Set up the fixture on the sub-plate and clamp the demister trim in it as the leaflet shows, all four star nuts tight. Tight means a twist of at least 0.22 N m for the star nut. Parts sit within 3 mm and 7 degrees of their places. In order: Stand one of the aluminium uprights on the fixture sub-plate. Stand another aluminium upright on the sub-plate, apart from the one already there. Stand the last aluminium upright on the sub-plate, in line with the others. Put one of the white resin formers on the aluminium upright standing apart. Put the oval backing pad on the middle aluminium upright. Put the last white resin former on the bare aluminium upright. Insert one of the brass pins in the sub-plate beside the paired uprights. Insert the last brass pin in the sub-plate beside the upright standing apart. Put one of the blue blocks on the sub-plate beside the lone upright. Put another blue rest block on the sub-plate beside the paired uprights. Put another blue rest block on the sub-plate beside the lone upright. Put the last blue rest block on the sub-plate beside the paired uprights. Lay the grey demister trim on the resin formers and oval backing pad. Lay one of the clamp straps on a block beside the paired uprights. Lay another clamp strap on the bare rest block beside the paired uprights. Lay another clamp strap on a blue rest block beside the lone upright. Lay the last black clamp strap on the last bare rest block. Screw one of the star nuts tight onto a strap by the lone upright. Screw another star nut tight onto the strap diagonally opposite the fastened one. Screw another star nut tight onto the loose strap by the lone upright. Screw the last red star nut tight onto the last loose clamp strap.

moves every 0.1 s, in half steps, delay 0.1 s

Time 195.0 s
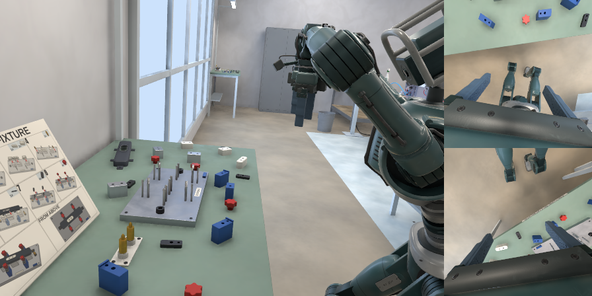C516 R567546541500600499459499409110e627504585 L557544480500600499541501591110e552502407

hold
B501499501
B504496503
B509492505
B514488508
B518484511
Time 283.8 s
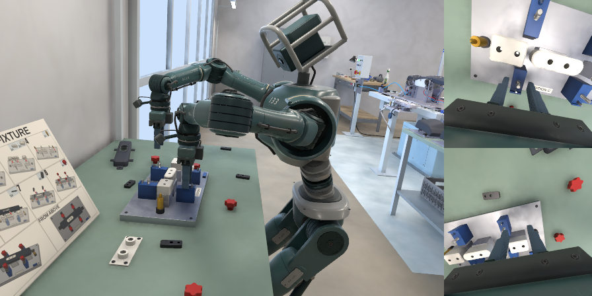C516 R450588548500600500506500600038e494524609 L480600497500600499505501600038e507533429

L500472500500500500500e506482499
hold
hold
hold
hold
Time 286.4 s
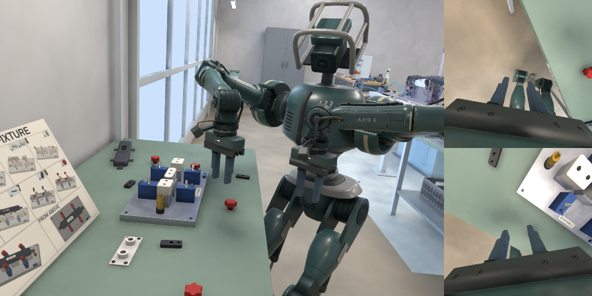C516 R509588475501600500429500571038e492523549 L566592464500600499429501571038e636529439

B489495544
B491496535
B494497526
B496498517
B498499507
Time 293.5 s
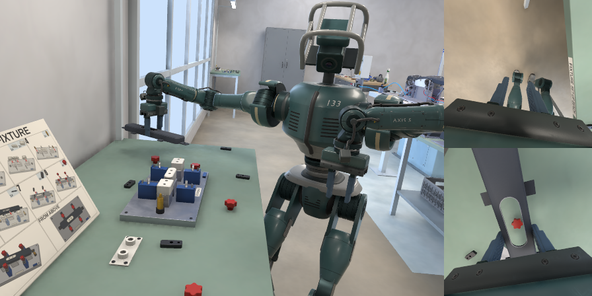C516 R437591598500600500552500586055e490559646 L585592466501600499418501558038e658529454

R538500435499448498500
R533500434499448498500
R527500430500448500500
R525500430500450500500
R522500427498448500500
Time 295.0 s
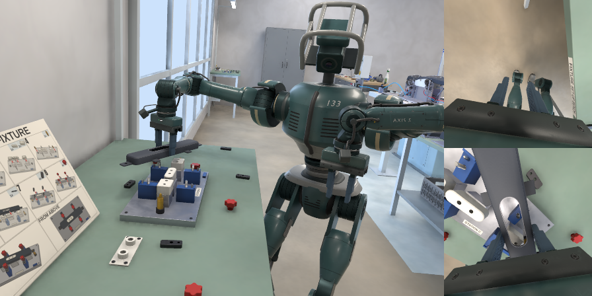C516 R458591538500600500418500557055e471538612 L585592466501600499418501558038e658529454

R525500430498448500500
R525504438500454502500
R525508446500460502500
R519512464500470500500
R511514480498484500500
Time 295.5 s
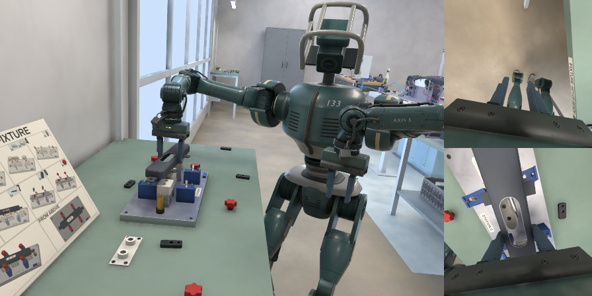C516 R465592520500600500401500514055e469535596 L585592466501600499418501558038e658529454

R506510491498492500500
R503504497500496500500
hold
hold
hold
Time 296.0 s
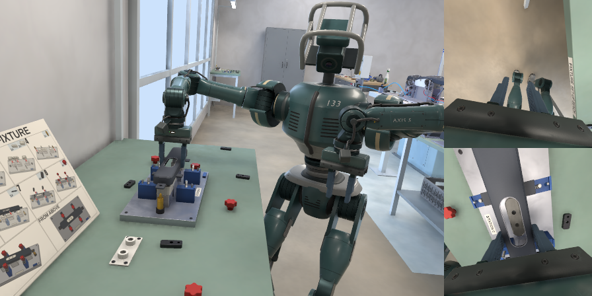C516 R467594517500600500400500505055e469535593 L585592466501600499418501558038e658529454

R500506500
R502512500498500500500
R502518500e500500500
R500520500
R500516498
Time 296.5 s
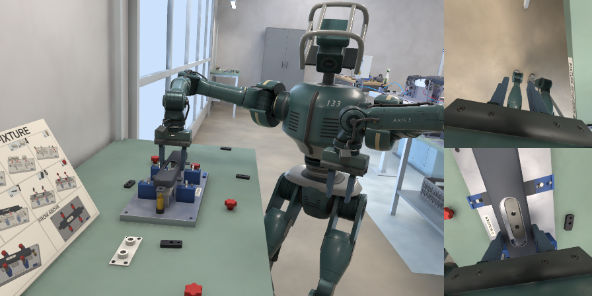C516 R467597517500600499400500506055e469536593 L585592466501600499418501558038e658529454

R500512500
R500510500
R500510500
R500512500
R500514500
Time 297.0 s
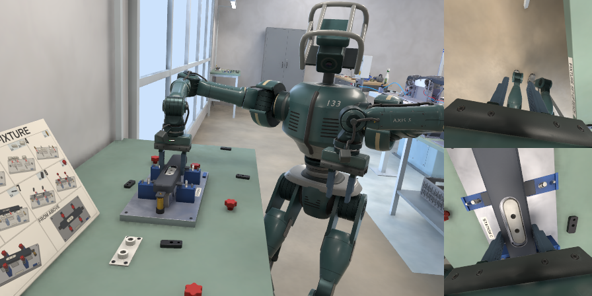C516 R467601517500600499400500506055e469537593 L585592466501600499418501558038e658529454

hold
hold
R500502500500500500513
hold
R500502500
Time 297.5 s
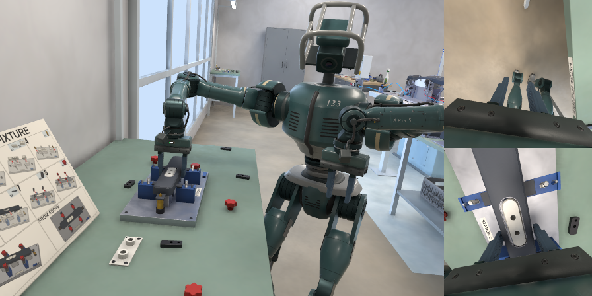C516 R467603517500600499400500505066e469538593 L585592466501600499418501558038e658529454

hold
R500496500
R500482500
R500464500
R500452500
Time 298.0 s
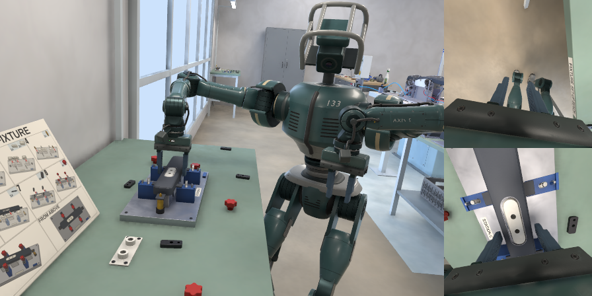C516 R467600517500600499400500505068e469537593 L585592466501600499418501558038e658529454

R498452500500500500472
R496470501
R486488505
R463498516500504498500
R439502524500506498500
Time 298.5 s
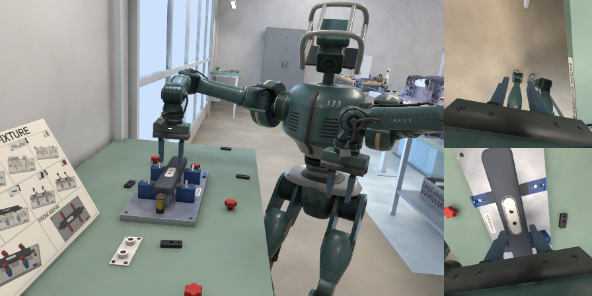C516 R464592518500600499400500506044e469535594 L585592466501600499418501558038e658529454

R415502535502508500500e500504516
R397504543502510500500e501502515
R393520544500510500500
R399544541500510502500
R423570531
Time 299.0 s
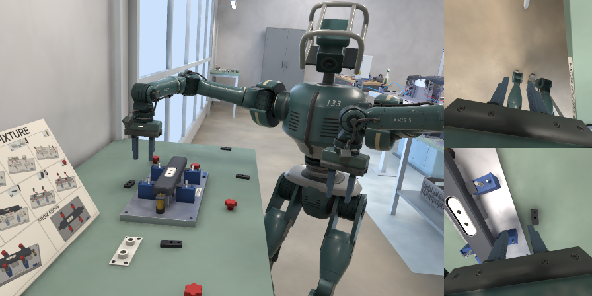C516 R439595528501600499401501514040e469537598 L585592466501600499418501558038e658529454

R447586522502504500500
R475576510
R493550502
R500524500
hold
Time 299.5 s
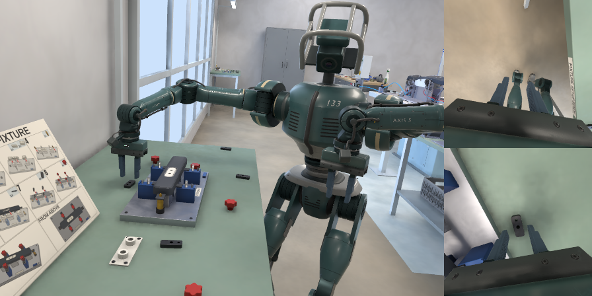C516 R429613532501600500402501517040e468544595 L585592466501600499418501558038e658529454

hold
hold
R500516500
R500532500
R500534500
R500522500500502500460
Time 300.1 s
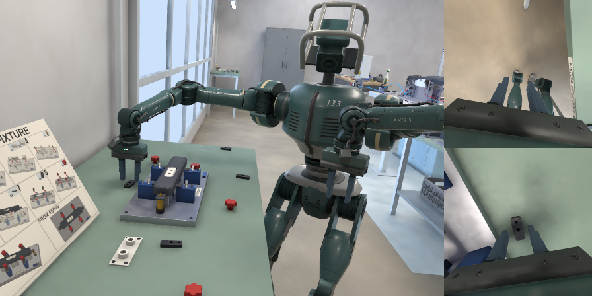C516 R429616532501600500402501517040e468546595 L585592466501600499418501558038e658529454

R500512500
hold
hold
hold
hold
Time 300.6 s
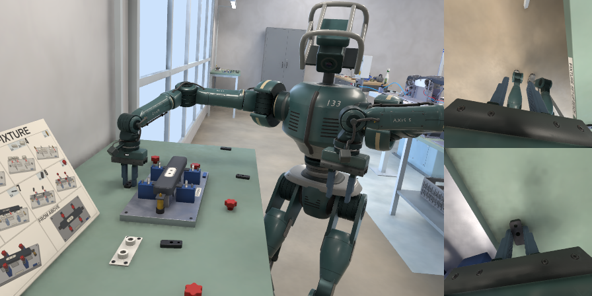C516 R429620532501600500402501518021e468547594 L585592466501600499418501558038e658529454

R500498500
R500488500
R500472498
R503448497500502502500
R504428493500508500500e503466503
R513416481500524500500e505462497
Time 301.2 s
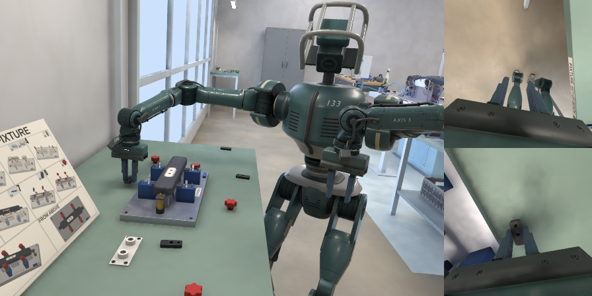C516 R429613532500600500402500519021e468545595 L585592466501600499418501558038e658529454

R523414466500542500500
R530430452500558500500
R537448441500572500500
R542472438500578500500
R542490438500578500500
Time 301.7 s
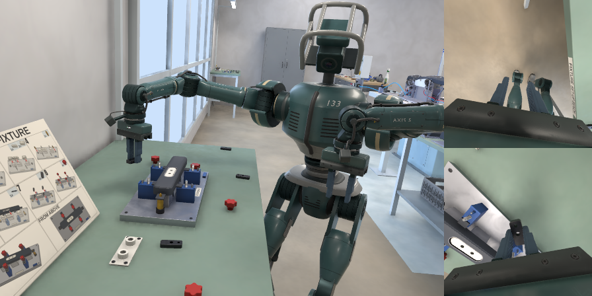C516 R436593521500600499419500559021e469536590 L585592466501600499418501558038e658529454

R541498440500578500500
R541500440500578500500e510486451
R538504443498572500500e510486451
R533508448498564500500
R523514464500546500500
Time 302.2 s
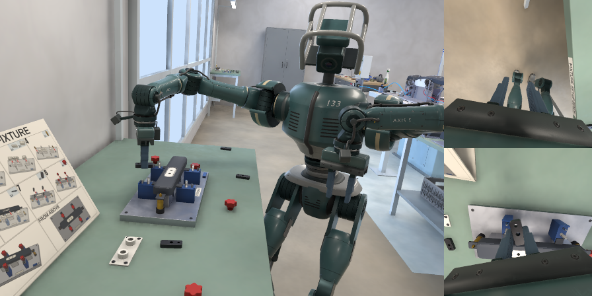C516 R448592505500600500480500598021e472533577 L585592466501600499418501558038e658529454

R513518481500526500500
R506514491498514500500
R503506495500506500500
R502502499500502500500
hold
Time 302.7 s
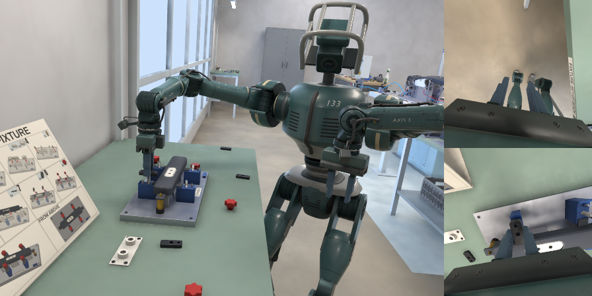C516 R451596499501600500505500600021e473534572 L585592466501600499418501558038e658529454

hold
hold
R500504500
R498508501
R498512501
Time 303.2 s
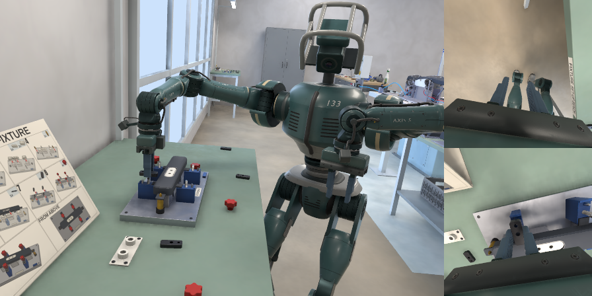C516 R452596499501600499505501600021e473534572 L585592466501600499418501558038e658529454

R500512500
R502514500
R500518500
R500518500
R500512500
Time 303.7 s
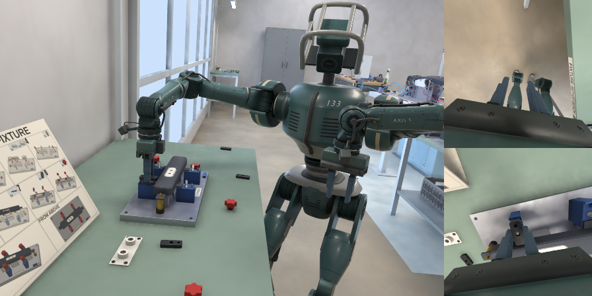C516 R451601499501600499505501600021e472536572 L585592466501600499418501558038e658529454

R500506500
R500502500
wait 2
R500502500502502500513
hold
R500502500500500500500
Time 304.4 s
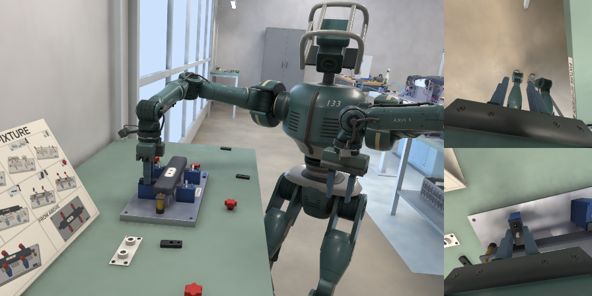C516 R451602499501600500506500600021e472536571 L585592466501600499418501558038e658529454

hold
hold
hold
hold
hold
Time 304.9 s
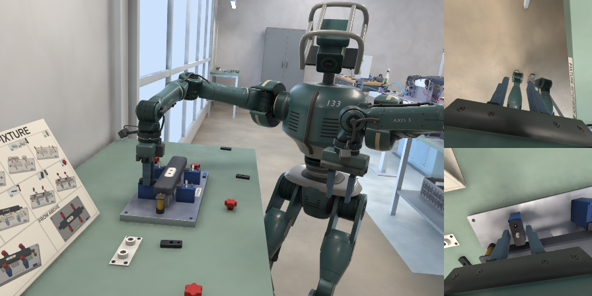C516 R451602499501600500506500600034e472536571 L585592466501600499418501558038e658529454

R500486500
R500464500
R500450500
R500448500
R500462500
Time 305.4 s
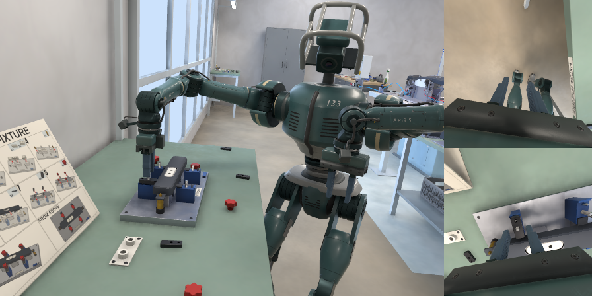C516 R451594500501600500506500600034e473534572 L585592466501600499418501558038e658529454

hold
R500498500
hold
hold
B500500497
B502501489
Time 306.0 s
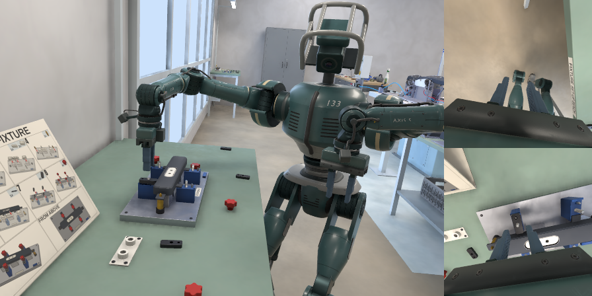C516 R451591500501600500506500600034e473532572 L585592466501600499418501558038e658529454

B503502478
B505503466
B506504455
B507505446
B508506438
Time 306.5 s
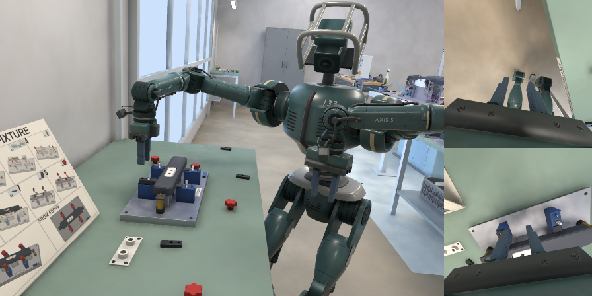C516 R444591515501600500518500598034e474532583 L572592466501600499426501567038e646529446

B509506432
B510506428
B510506426
B510506424
B510506426
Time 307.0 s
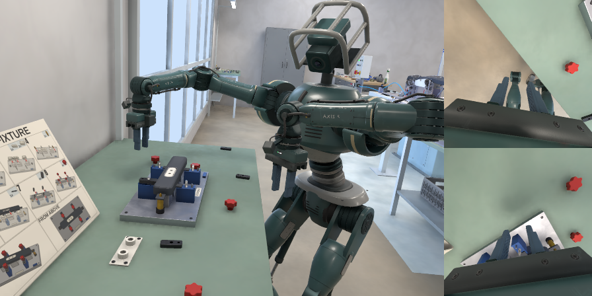C516 R434591553501600499544500590034e481532609 L544592471501600499447501585038e611529432

B510506428
B509506433
B508505441
B507504449
B505504458
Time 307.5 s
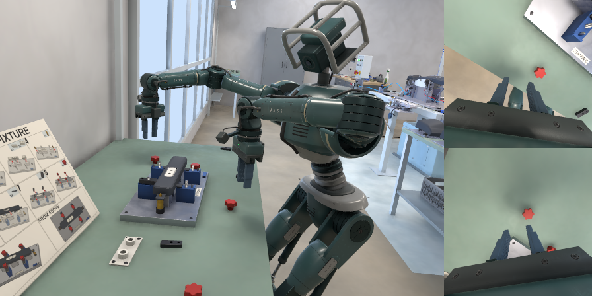C516 R435591590500600499565500576034e495532633 L520592482500600499470501595038e573529428

B504503468
B503502480
hold
hold
hold
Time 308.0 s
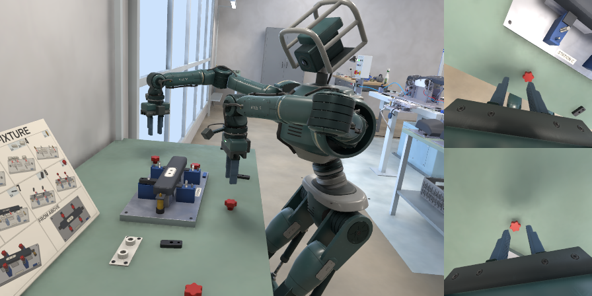C516 R437591602500600499572500570034e502532641 L513592488500600499479501598038e558529429

hold
hold
L491498487
L478496472500502500503
L458498451500506500500
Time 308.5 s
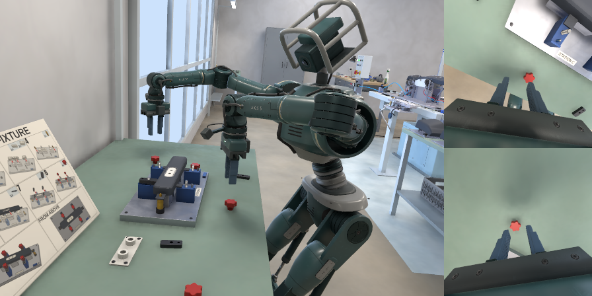C516 R437591602500600499571500570034e502532641 L512592485500600499479501598038e559529429

L441506430500508500500
L431522413500508500500
L424538405500508500500e492522498
L421554402500508502500e483522504
L424566405498508501500e471530509
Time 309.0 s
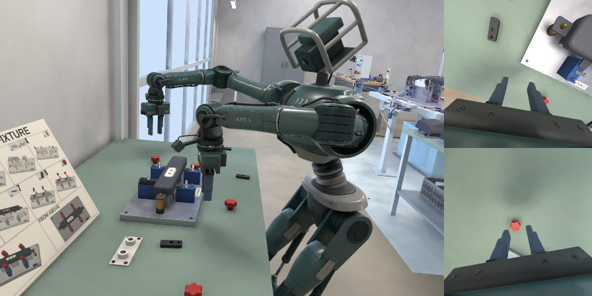C516 R437591602500600499571500570034e502532641 L494598463501600500486500599041e559534427

L427568410498508501500e466530514
L433560420500508502500
L453540441500506502500
L472524464498504501500
L485510486
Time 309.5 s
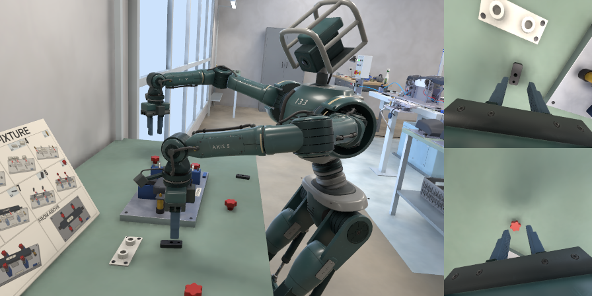C516 R437591602500600499571500570034e502532641 L479613443502600500492500600041e551542431

L495504497
hold
hold
R512498509500498500500 L500516500
R528496521500494500506 L500532500
R550496539500488500500 L502532500
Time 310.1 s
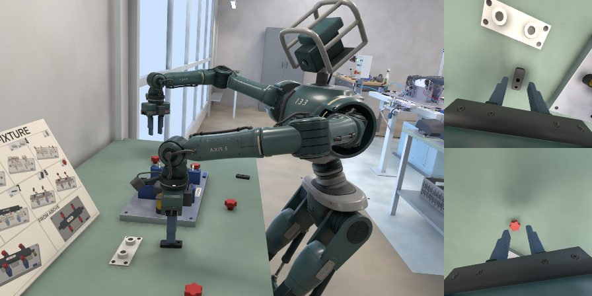C516 R438591603500600499571500570034e502532642 L477615441501600499493501600041e549543432

R571498554500482500500 L500522500500500500460
R587500566498478500500 L500510500
R594506572499478498500 L500500502
R597514575500478498500 L500486500
R595522575500476498500 L500470502
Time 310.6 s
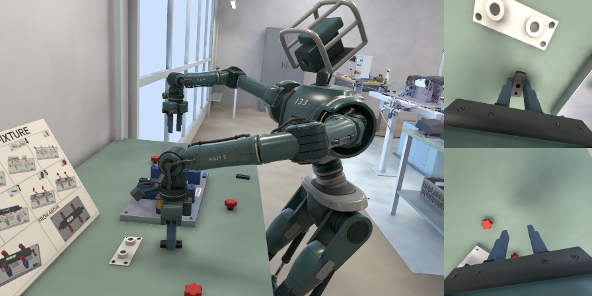C516 R458591619500600499558501581040e519534664 L477620442501600499493501600022e549546432

R595532575500476498500 L501442513e509470498
R595540575500478498500 L502418527500502500500e508460500
R599544576500476498500 L505408557500504500500e501456506
R597546575500476500500 L505412588500506500500e492456515
R593546574500478500500 L505434606500506500500e480466522
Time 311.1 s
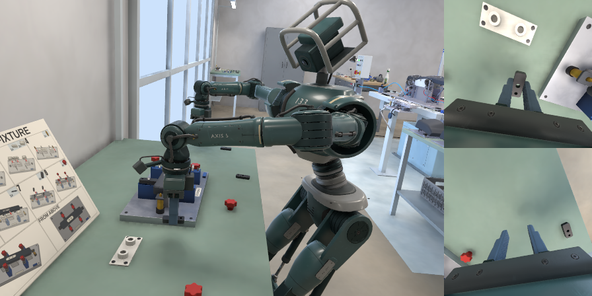C516 R484600640500600500539500592040e547549682 L478603448501600499494501600021e550538432

R593544574500478498500e622570505 L507458617500506498500e473474528
R588538569502478499500e615562491 L508482619500508498500e465482535
R580534561502480499500e605548484 L508494621502508500500e462486538
R557522545500486498500e572526485 L507504613502508500500e461492542
R535514527500492498500e544514490 L506508600500506500500e461496542
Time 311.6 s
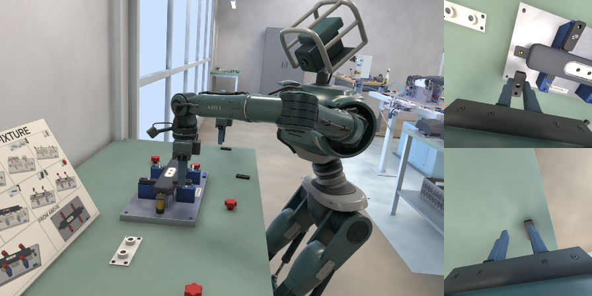C516 R508611660500600500519500598040e580566683 L479593480500600499501501600021e542531441

R515506514 L503514571500504500500e472500532
L503518540
R500500500500500500500 L502516517502502500500
L500508508
L499502504
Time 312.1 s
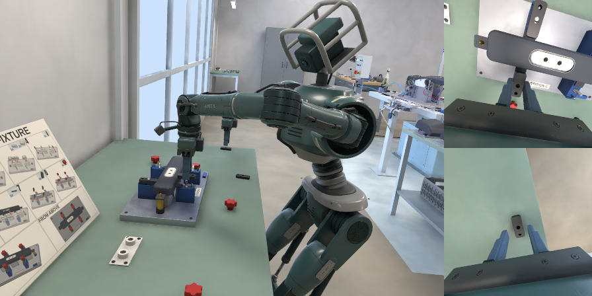C516 R513613664500600500515500599040e586568681 L480596497500600499505501600021e535531448

hold
hold
L500504500
L500510500500500498500
L500512500
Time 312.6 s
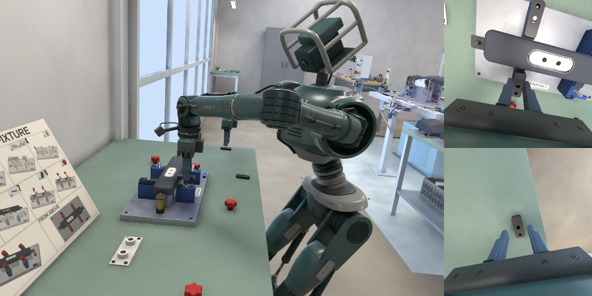C516 R513613664500600500515500599040e586568681 L480597498500600499505501600021e535531448

L500512500
L500514500
L500518500
L500518500
L500514500
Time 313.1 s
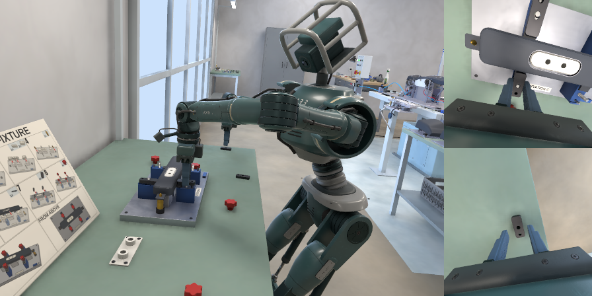C516 R513613664500600500515500599040e586568681 L480602498501600499505501600021e534534448

hold
L500504500
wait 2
R500516500 L500504500500500500513
R500532502500502500500 L500502500
R500532502 L500490500
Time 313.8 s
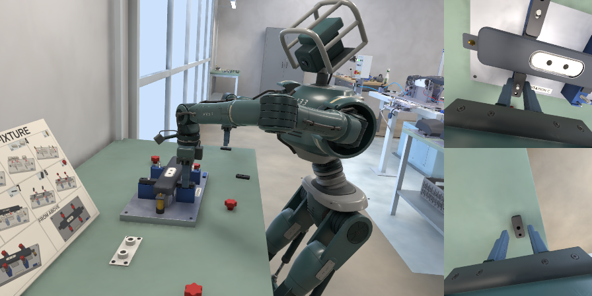C516 R513614664500600500515500599040e586568681 L480603498501600499505501600026e534534448

R500522500500500500460 L502474500
R500512500 L502456500
R500500500 L503444505500504500506e508470502
R500478500 L514446518500516500500e505470505
R498452500 L532460539500532500500e502476507
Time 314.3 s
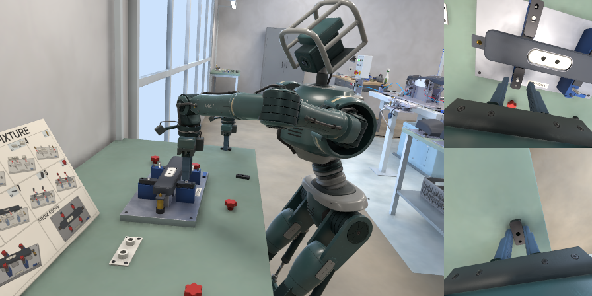C516 R513619664501600500516500599022e586568681 L480594498500600499507501600040e535530448

R494422490500492500500e484478508 L551478562500550500500
R487402476502482500500e470454515 L567492580500566500500
R475404451502462500500e444442517 L575500590500574500500
R463420425500444500500 L576500593500576500500
R455454407498432500500 L576502593500576498500
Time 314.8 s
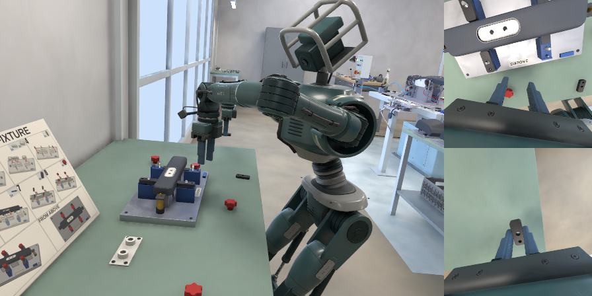C516 R510598658500600501500499600021e579559684 L495588516499600499555501584040e533525453

R451482397498426500500 L578502595500578498500
R451498397500424500500 L576500593500578498500
R449500395500422500500 L578500593500578498500e472496573
R449500395498422500500 L571500587502572499500e476498574
R449500395498422501500 L564500577502562500500e479502569
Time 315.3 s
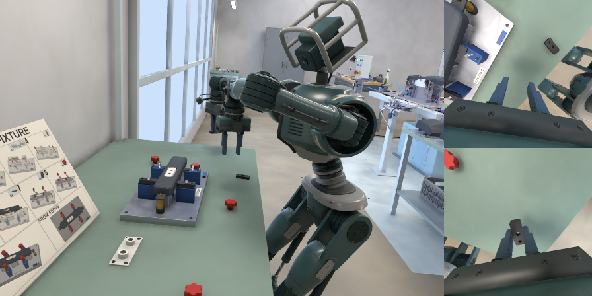C516 R497592630500600501435499576021e549549683 L516588543500600499597500524040e524525469

R447500397500424502500 L546500555500544500500e486498556
R447500397500424502500 L527500533500528500500
R447500395498422501500 L511500515502514499500
R447500395498422500500
R447502397500422500500
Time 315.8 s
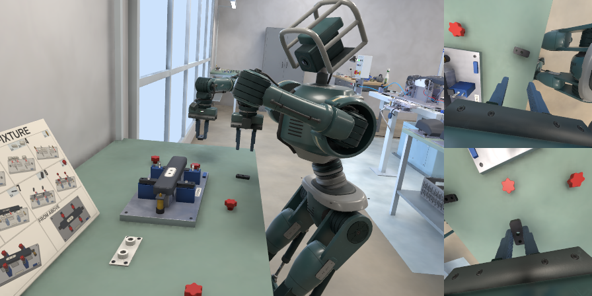C516 R483592600500600500401500511021e520541667 L526588556500600499599500485040e521525482

R447500397500424502500
R447500398500424502500
R445500396500422502500e444494402
R445500396498424501500e453494398
R443498396500422502500
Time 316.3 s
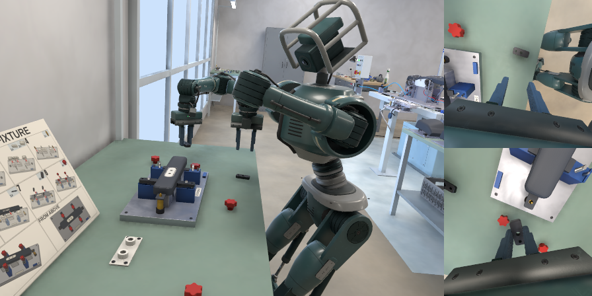C516 R470592571501600500420501440021e500539640 L526588556500600500599500486040e521525482

R445500398500422502500
R446500400500426502500
R453500414500436502500
R459502430500446502500
R473512458500466502500
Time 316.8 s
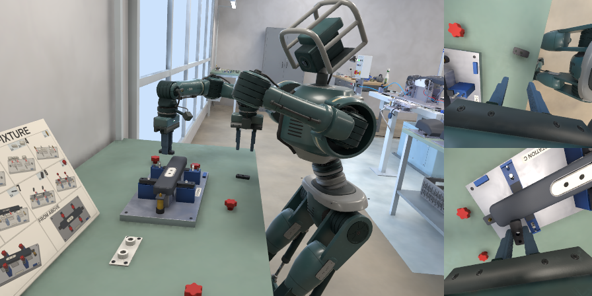C516 R457592543502600499478500402021e492540609 L526588556500600500599500486040e521525482

R485520484500486502500
R490518498500496502500
R494510501500498502500
R498504500
hold
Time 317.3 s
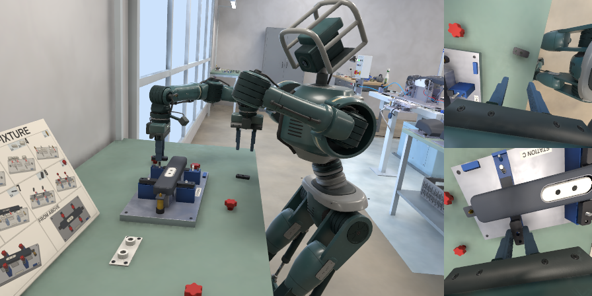C516 R454596536501600499495499400021e492543602 L526588556500600500599500486040e521525482

hold
R500504502
R500510502
R500512502
R500512502
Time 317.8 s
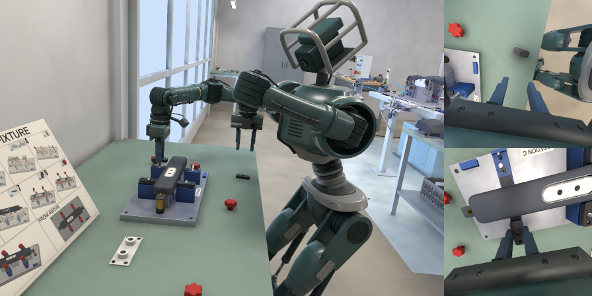C516 R454598537501600499495499400021e492543602 L526588556500600500599500486040e521525482

R500514500
R500516500
R500516500
R500514500
R500508500
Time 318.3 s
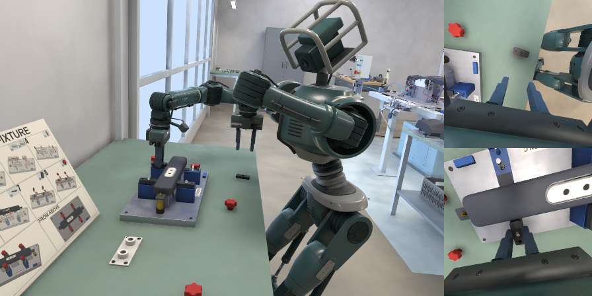C516 R453602537501600499495499400021e492545602 L526588556500600500599500486040e521525482

hold
hold
R500502500500500500513 L500498502500506500500
R500500500 L501494504500514500500
R500486500 L502496509500532500500
R500468500500500500516 L503500513500548500500
